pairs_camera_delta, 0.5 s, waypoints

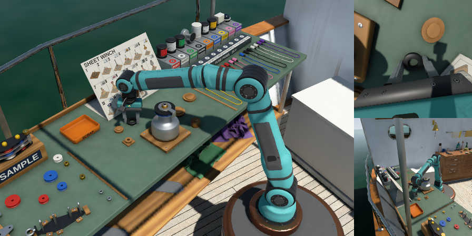R -219 10 1790, 1 77 64, -100 -2 3, 48. Base. Camera 1168, 0 -77 -64

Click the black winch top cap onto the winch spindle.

position x=+28 y=-84 z=-91 rotation rx=+0.0 ry=+0.0 rz=+0.1 grip=-10 | base forward=+0 left=+0 turn_left=+0.0
